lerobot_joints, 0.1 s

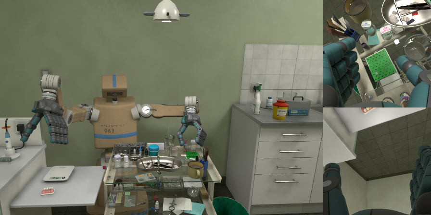R joints 102 37 49 15 -117 -65, 778 -353 1043, 42 -15 -90, 45 89 6, 156, tips 0 -96 181, 43 93 184, 14 93 184, -14 93 184, -43 93 184. L joints 39 88 104 90 -78 78, 624 425 904, 59 -18 -79, -56 -80 -23, 84, tips 0 56 181, 43 -53 184, 14 -53 184, -14 -53 184, -43 -53 184. Torso joints 222. Camera 1900 -65 1451, -94 23 -24, 23 97 2
{"right_j1.pos": 102.0, "right_j2.pos": 36.8, "right_j3.pos": 48.7, "right_j4.pos": 14.8, "right_j5.pos": -116.7, "right_j6.pos": -65.5, "right_grip.pos": 100, "right_thumb_x.pos": 0.0, "right_thumb_y.pos": -95.9, "right_thumb_z.pos": 180.6, "right_index_x.pos": 42.7, "right_index_y.pos": 92.9, "right_index_z.pos": 183.7, "right_middle_x.pos": 14.2, "right_middle_y.pos": 92.9, "right_middle_z.pos": 183.7, "right_ring_x.pos": -14.2, "right_ring_y.pos": 92.9, "right_ring_z.pos": 183.7, "right_little_x.pos": -42.7, "right_little_y.pos": 92.9, "right_little_z.pos": 183.7, "left_j1.pos": 39.2, "left_j2.pos": 88.1, "left_j3.pos": 104.4, "left_j4.pos": 89.7, "left_j5.pos": -77.7, "left_j6.pos": 77.7, "left_grip.pos": 54, "left_thumb_x.pos": 0.0, "left_thumb_y.pos": 56.4, "left_thumb_z.pos": 180.9, "left_index_x.pos": 42.7, "left_index_y.pos": -53.2, "left_index_z.pos": 183.7, "left_middle_x.pos": 14.2, "left_middle_y.pos": -53.2, "left_middle_z.pos": 183.7, "left_ring_x.pos": -14.2, "left_ring_y.pos": -53.2, "left_ring_z.pos": 183.7, "left_little_x.pos": -42.7, "left_little_y.pos": -53.2, "left_little_z.pos": 183.7, "t1.pos": 222.3}

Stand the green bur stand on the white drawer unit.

{"right_j1.pos": 101.9, "right_j2.pos": 36.8, "right_j3.pos": 48.7, "right_j4.pos": 14.8, "right_j5.pos": -116.7, "right_j6.pos": -65.5, "right_grip.pos": 100, "right_thumb_x.pos": 0.0, "right_thumb_y.pos": -95.8, "right_thumb_z.pos": 180.6, "right_index_x.pos": 42.7, "right_index_y.pos": 92.8, "right_index_z.pos": 183.7, "right_middle_x.pos": 14.2, "right_middle_y.pos": 92.8, "right_middle_z.pos": 183.7, "right_ring_x.pos": -14.2, "right_ring_y.pos": 92.8, "right_ring_z.pos": 183.7, "right_little_x.pos": -42.7, "right_little_y.pos": 92.8, "right_little_z.pos": 183.7, "left_j1.pos": 36.6, "left_j2.pos": 88.2, "left_j3.pos": 104.9, "left_j4.pos": 89.4, "left_j5.pos": -75.0, "left_j6.pos": 76.8, "left_grip.pos": 50, "left_thumb_x.pos": 0.0, "left_thumb_y.pos": 53.8, "left_thumb_z.pos": 180.9, "left_index_x.pos": 42.7, "left_index_y.pos": -51.1, "left_index_z.pos": 183.6, "left_middle_x.pos": 14.2, "left_middle_y.pos": -51.1, "left_middle_z.pos": 183.6, "left_ring_x.pos": -14.2, "left_ring_y.pos": -51.1, "left_ring_z.pos": 183.6, "left_little_x.pos": -42.7, "left_little_y.pos": -51.1, "left_little_z.pos": 183.6, "t1.pos": 222.2}
